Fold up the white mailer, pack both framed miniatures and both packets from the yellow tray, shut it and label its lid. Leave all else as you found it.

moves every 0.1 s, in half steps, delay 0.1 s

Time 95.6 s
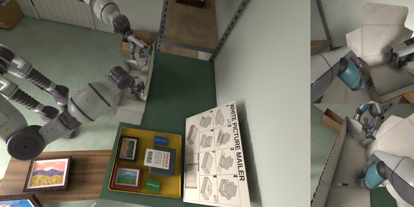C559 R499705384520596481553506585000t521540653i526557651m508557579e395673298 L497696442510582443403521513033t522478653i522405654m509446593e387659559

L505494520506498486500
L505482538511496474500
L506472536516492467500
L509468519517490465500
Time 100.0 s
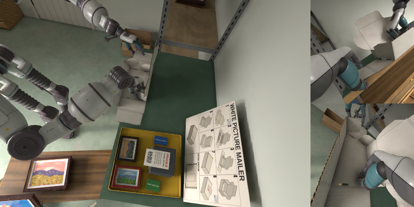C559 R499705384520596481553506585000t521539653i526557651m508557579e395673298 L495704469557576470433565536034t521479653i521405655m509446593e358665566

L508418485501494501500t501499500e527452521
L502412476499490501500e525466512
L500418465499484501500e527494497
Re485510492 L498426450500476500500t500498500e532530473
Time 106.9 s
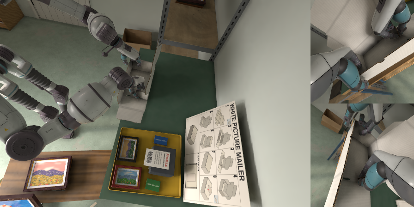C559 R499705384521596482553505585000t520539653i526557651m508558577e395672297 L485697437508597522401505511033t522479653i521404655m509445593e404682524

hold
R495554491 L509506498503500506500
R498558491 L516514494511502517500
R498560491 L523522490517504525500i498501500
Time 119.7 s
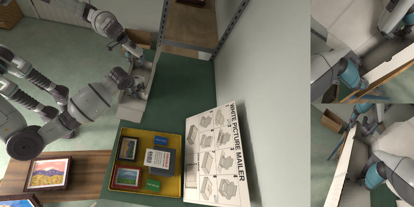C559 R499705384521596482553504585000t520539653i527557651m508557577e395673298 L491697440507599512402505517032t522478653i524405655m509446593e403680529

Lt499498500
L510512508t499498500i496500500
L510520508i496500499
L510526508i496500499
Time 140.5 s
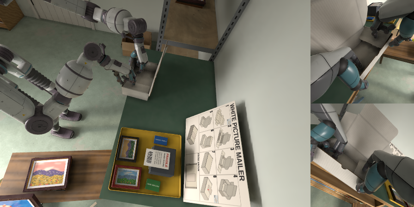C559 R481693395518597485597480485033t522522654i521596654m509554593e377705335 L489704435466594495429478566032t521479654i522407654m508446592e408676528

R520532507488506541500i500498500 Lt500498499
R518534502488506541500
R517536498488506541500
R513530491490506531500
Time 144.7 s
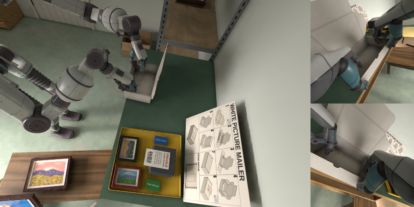C559 R484695381516598491595483474026t522527653i522592654m508554591e372708336 L492698428486598485427500568034t522479653i522404654m508446592e403679529

R511502447501496499500t500498500m500500501 L502506452500494500500
R509504448500496500500 L502506452
R511506447500496500500 L505506449500496500500
R512506445500494500500 L507504448500494500500
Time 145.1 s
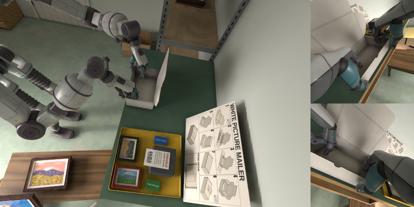C559 R486695370516598492596483478033t521521653i521595655m508554593e370707328 L493698418486598484424500565033t522479653i522405654m508446592e407681521

R514504444 L504504448500494500500
R511504447500496500500i500499499 L502502449500496500500
R511502450501496499500 L504500451500496500500
R503478468501496501500 L499478466500496500500
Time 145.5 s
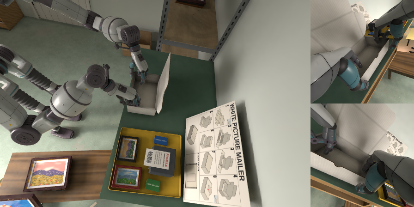C559 R489695359516598492597483481033t521521653i521595655m508554593e368705321 L494698407487598484422499562033t522479653i522405654m508446592e411683513

R495444488e526482484 L492446485
R490418507500498500500 L487422501
R487418509 L484420509500502500500
R485436498500488503500 L481436536500510497500
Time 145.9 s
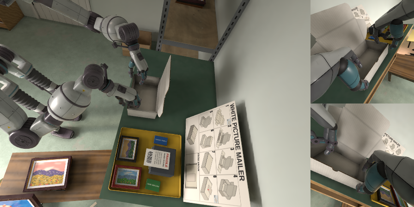C559 R488684356516598493597483483033t521521653i521594654m508554593e374700317 L493687403487598484421500561033t522479653i522405654m508446592e416680510

R481460482501472507500 L483458570502520493500
R479478474500464508500 L483478600503526489500
R479484471500462508500 L481484610503528489500
R477488472501460510500 L481486612503530489500
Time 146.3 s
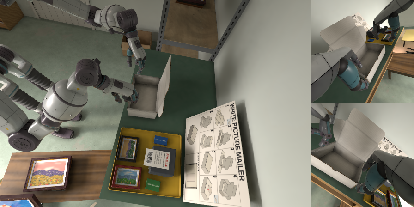C559 R485676353514599495599486498033t521521653i521594654m508554593e375697311 L490679415491599486428503569033t522479653i522405654m508446592e413676520

R480490469501460510500 L484488613503530489500
R480490469501462510500 L484488613503530489500
R480490469501462510500 L482488611505530490500
R479488471501462510500 L481486612505530490500
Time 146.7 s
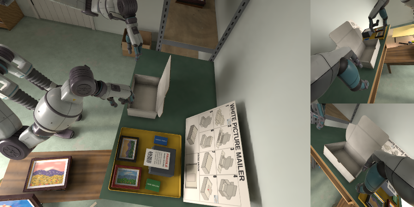C559 R480673348508600498596492525033t521521653i521594654m508554593e373692302 L487675437498599490444507583033t522479653i522406654m508446592e404670539

R480488469501462510500 L482488611502530490500
R480488469501462510500 L488492579502520493500
R481490471501462510500 L497498535
R488494478501474507500 L501502504501502501500
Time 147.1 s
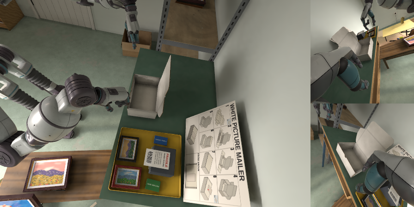C559 R475670342503600499587498550033t521521653i521594654m508554593e373687294 L484672458504600491461509592033t522479653i522406654m508446592e394662552

R496498487503488503500
hold
hold
hold
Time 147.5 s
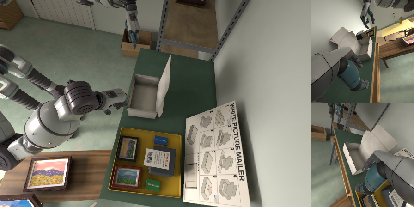C559 R474669339500600500580500560033t521521653i521594654m508554593e373685291 L484672458503600492462509592033t522479653i522406654m508446592e394662553

hold
R499502499 L500502500
R496500498 L499502501
R493498498499500501500 L496500501
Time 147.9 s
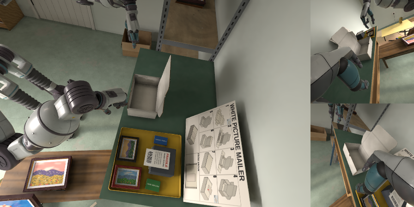C559 R474669340500600500580500560033t521521653i521594654m508554593e373685291 L484672459503600492462509592033t522479653i522406654m508446592e394662553

R494496500 L496498501
hold
hold
R500502500
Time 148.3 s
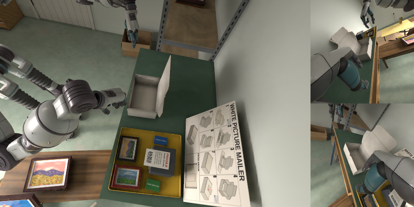C559 R473669339499600499580501560033t521521653i521594654m508554593e373684291 L483672459503600492462509592033t522479653i522406654m508446592e393662553

hold
B501497500
B504491500
B507483499
B511476499
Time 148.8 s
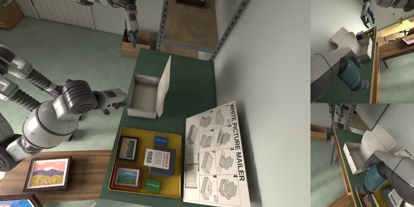C559 R473668338500600499580501560033t521521653i521594654m508554593e373684289 L483672457503600492462509592033t522479653i522406654m508446592e394662552

B513470499
B515467499
B515466498
L499500501 B514468498
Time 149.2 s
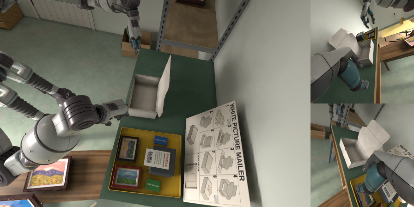C559 R477669322499600499580501560033t521521653i521594654m508554593e377684273 L488672441503600492462509592033t522479653i522406654m508446592e399662536

B512472499
B509478500
B506486500
R498498504500500500500 B503494500
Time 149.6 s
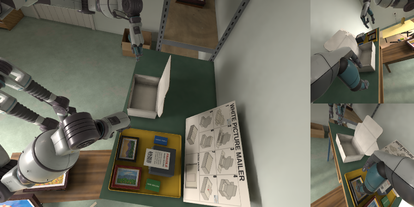C559 R480669311499600500580501560033t521521653i521594654m508554593e379684265 L491672431503600492463508592033t522479653i522406654m508446592e402662527

hold
hold
hold
hold
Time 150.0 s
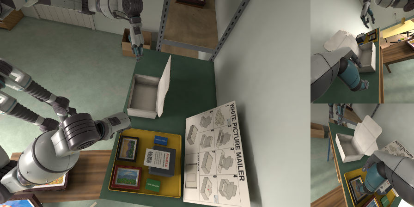C559 R480669312499600500580501560033t521521653i521594654m508554593e380684263 L491672431503600492463509592033t522479653i522406654m508446592e402662525

hold
Rt500498500i500504500m500500501
Rt500483501i500521498m499505513
Rt497461496i501538492m497534540
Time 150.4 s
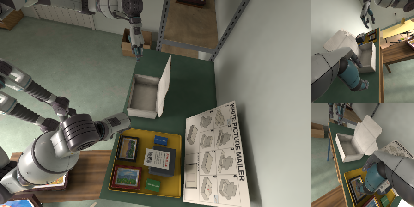C559 R480669311499600500580501560035t521520653i521597654m508554594e380684263 L491672430503600492463509592033t522479653i522406654m508446592e402662525

Rt498449486i507552481m497573542
Rt498456480i506543480m498593523
Rt501472482i507526485m500571500
Rt502486488i503511493m501535492
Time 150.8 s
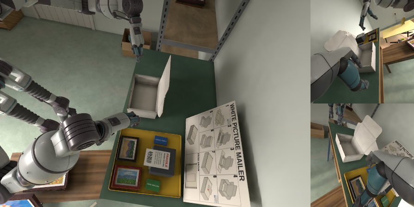C559 R480669311499600500580501560119t519464639i527653635m505638640e380684263 L491672431503600492463509592033t522479653i522406654m508446592e402662525

Rt502494494i502504497m501513494
hold
R500502500500498500500t500505504i500497502m500500501
R504508496500486500500t500511510i500494506m500495506
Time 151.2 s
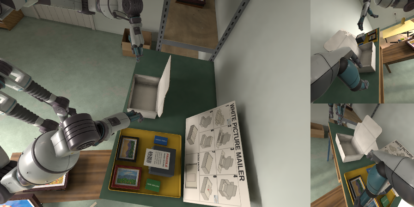C559 R480669311499600500580501560119t521456631i530660631m506660632e380684263 L491672431503600492463509592033t522479653i522406654m508446592e402662525

R512516492500472500500t500512510i500491509m500491509
R516520488501464499500t500510507i500489509m500490509
R516522488501462499500t500509506i500488509m500489509
R516522488501462499500t500507504i500489508m500489508
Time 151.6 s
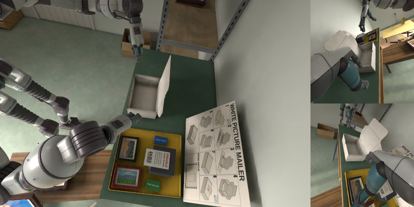C559 R482672310500600500567500574119t521469642i530649641m506650642e381683262 L491672431503600492463509592033t522479653i522406654m508446592e402662525

R516520488500462500500i500489508m500489508
R516522488501462501500t500503501i500495503m500495503
R516522488501462501500t500502501i500495503m500495503
R517522489501464499500t500504503i500497502m500496502
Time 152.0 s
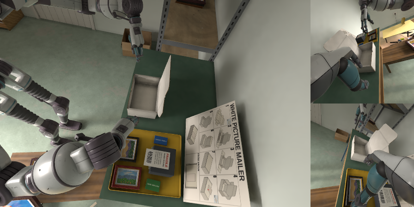C559 R485677307500600500544500590119t521476646i530637649m506639650e385680262 L491672431503600492463509592033t522479653i522406654m508446592e402662525

R515522489500464500500t500504503i500498501m500498501e524476494
R515528489500462500500t500509502i500491503m500494501e522466483
R516534488500464500500t500503501i500499500m500500501e520470487
R513556491500472500500t500507502i500497502m500498501
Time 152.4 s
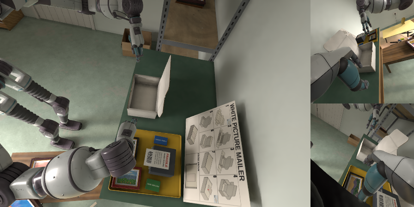C559 R488682305500600500519500598119t521483649i529631652m506633651e390675260 L491672431503600492463509592033t522479653i522406654m508446592e402662525

R509570495500482500500t500514504i500493502m500496501
R503556497t501497499i500502499m500501499
R500522500t500493498m500503499
hold
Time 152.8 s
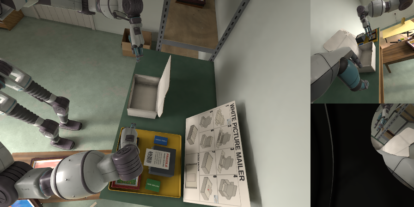C559 R490693304499600500508500600119t521488651i530630652m506633652e390675261 L491673431503600492463509592033t522479653i522406654m508446592e402662525

hold
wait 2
R501500501
R501498501
hold
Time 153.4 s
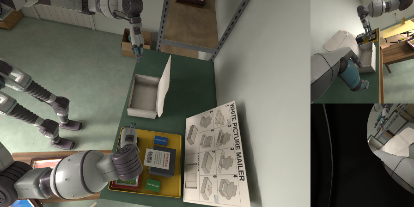C559 R490693304500600500508500600119t521481649i530634650m506635651e390675261 L491672431503600492463509592033t522479653i522406654m508446592e402662525

hold
hold
R501526499503500500500
R502550496
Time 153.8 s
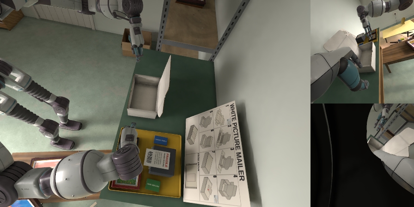C559 R490693304500600500508500600119t521481649i530634650m506635651e390675261 L491672431503600492463509592033t522479653i522406654m508446592e402662525

R500546497503500500500
R501516499
hold
hold
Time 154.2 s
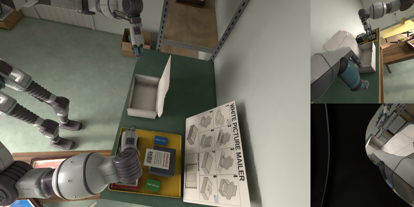C559 R490700303500600502508498600119t521481649i530634650m506635651e389678262 L491672430503600492463509592033t522479653i522406654m508446592e402662525

hold
R500504500
R500510500
R500512500
R500512500
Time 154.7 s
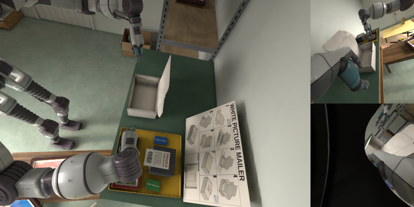C559 R490701303500600502508498600119t521481649i530634650m506635651e388678262 L491672431503600492463509592033t522479653i522406654m508446592e402662525

R500512500
R500512500
R500512500
R500512500
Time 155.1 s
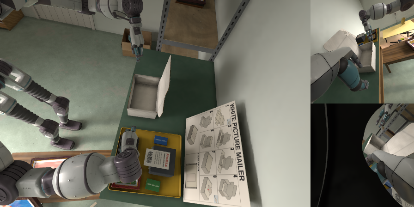C559 R490703304500600502508498600119t521482649i530634650m506635651e388679263 L491672431503600492463509592033t522479653i522406654m508446592e402662525

R499514499
R500512497t501500500
R500512500
R500510500
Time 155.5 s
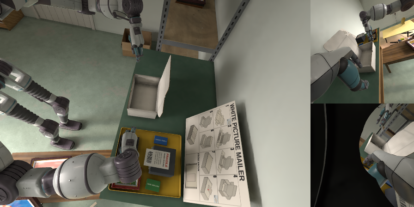C559 R490706303500600502508498600119t521481649i530634650m506635651e387679263 L491672431503600492463509592033t522479653i522406654m508446592e402662525

R500500500
Rt500501501i500501500
Rt500505502i500499501m500499501
Rt500509503i500495502m500497501
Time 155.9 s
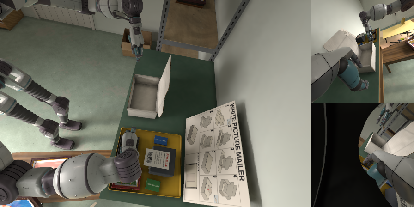C559 R490706303500600501508499600119t522481649i530635650m506636651e387679263 L491672431503600492463509592033t522479653i522406654m508446592e402662525

Rt500510503i500494502m500496501
Rt500510503m500496501
R500502503t500508502
Rt500512502i500495501m500497500
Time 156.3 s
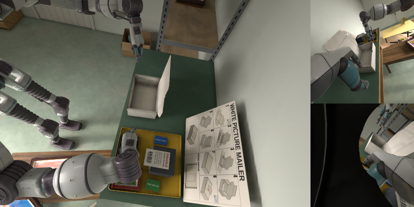C559 R490706303500600501508499600119t521486651i530630652m506632652e387679263 L491672431503600492463509592033t522479653i522406654m508446592e402662525

Rt500517503i500490503m500495501
Ri500489503
Rt501524506i500482506m500489503
hold
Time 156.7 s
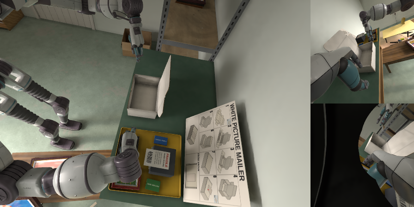C559 R490705303500600501508499600119t521488651i530630652m506630653e387679263 L491672431503600492463509592033t522479653i522406654m508446592e402662525

Ri499482505
Rm500491501
hold
hold
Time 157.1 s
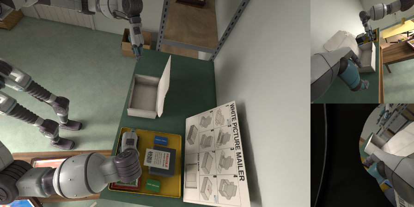C559 R490705304500600501508499600119t521486652i530629654m506628655e388679263 L491672431503600492463509592033t522479653i522406654m508446592e402662525

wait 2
R500494500
R500474503
R501448501
R501428501
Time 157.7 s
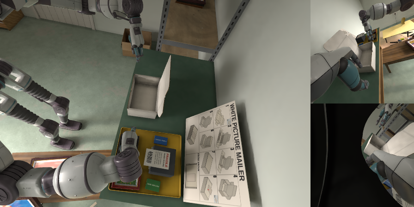C559 R490700304500600501508499600100t522501656i529619657m506623655e389678262 L491672430503600492463509592033t522479653i522406654m508446592e402662525

R500414503t500514501i500492501m500495500
R504404513t500506500i500497500e528458483
R510428540t499479496i501513497m500500499e532458487
R508466541t499480496i501511497m500498499e523476498
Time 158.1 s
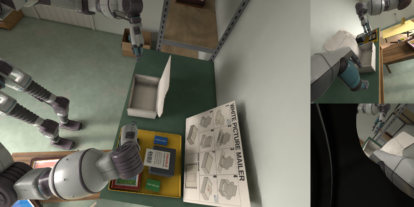C559 R491684306500600502508498600080t522514657i529611658m506618655e392673260 L491672431503600492463509592033t522479653i522406654m508446592e402662525

R503496524t500487497i501507498m500496500e508496503
Ri500499499m500495500
Rt500503499i500497499m500495500
R499500499500500500500t500503500m500495500
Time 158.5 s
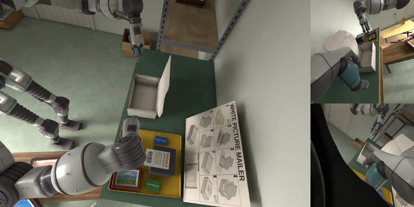C559 R492682310500600502508498600099t522497654i530620655m506614654e395670260 L491672431503600492463509592033t522479653i522406654m508446592e402662525

Rt500504500i500496500m500495500
Rt500505500i500494500m500495500
Ri500494500m500495500
Rt500504500i500495500m500495500
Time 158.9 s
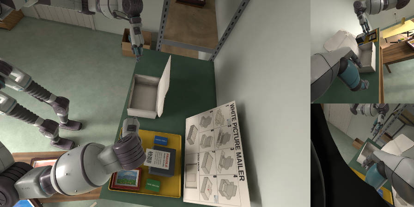C559 R492682310500600501508499600088t522503653i530614655m506608654e395669260 L491672431503600492463509592033t522479653i522406654m508446592e402662525

Rt500504500i500495500m500495500
Rt500504500i500494500m500495500
Rt500504500i500495500m500495500
Rt500504500i500495500m500495500
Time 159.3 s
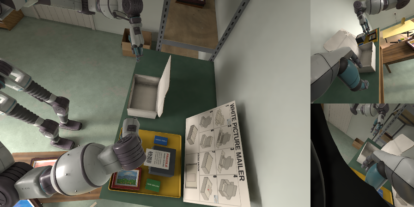C559 R492682310500600501508499600077t522507653i530607654m506602655e395670260 L491672431503600492463509592033t522479653i522406654m508446592e402662525

Rt500504500i500495500m500495500
Rt500504500i500495500m500495500
Rt500504500i500495500m500495500
Rt500504500i500495500m500495500
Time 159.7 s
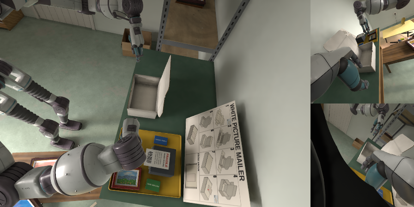C559 R492682310500600501508499600065t522512653i530600654m506595655e395670260 L491672431503600492463509592033t522479653i522406654m508446592e402662525

Rt500505500i500495500m499495500
Rt500505500i500495500m499495500
Rt500505500i500495500m500495500
Rt500505500i500495500m500495500
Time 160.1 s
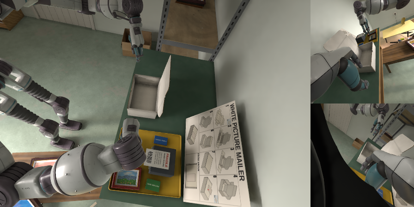C559 R492682310500600501508499600054t522517653i530595655m505589655e395670260 L491672431503600492463509592033t522479653i522406654m508446592e402662525

Rt500505500i500495500m500495500
Rt500505500i500495500m500495500
Rt500505500i500495500m500495500
Rt499505500i500495500m500495500
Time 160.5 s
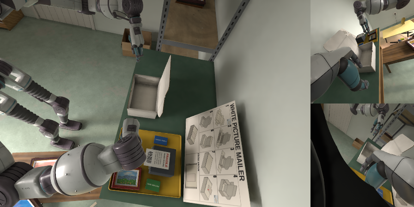C559 R492682310500600501508499600042t522523653i530588655m506583655e395670260 L491672431503600492463509592033t522479653i522406654m508446592e402662525

Rt499505500i500495500m500495500
Rt500506500i500495500m500495500
Rt500506500i500495500m500495500
Rt500506500i500495500m500495500
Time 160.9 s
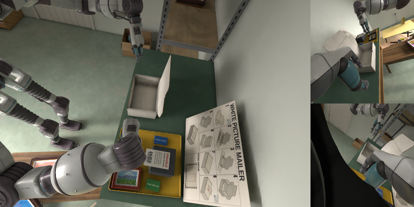C559 R492682310500600501508499600029t521530653i530582655m506576655e395670260 L491672431503600492463509592033t522479653i522406654m508446592e402662525

Rt500506500i500495500m500495500
Rt500506500i500495500m500495500
Rt500506500i500495500m500495500
Rt500506500i500495500m500494500
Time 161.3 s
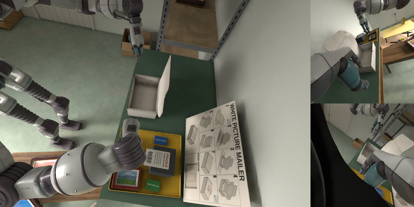C559 R492682310500600501508499600016t522537654i530576655m506570655e395670260 L491672431503600492463509592033t522479653i522406654m508446592e402662525

Rt500506500i500495500m500495500
Rt500506500i500495500
Rt500506500i500495500
Rt500502500i500499501
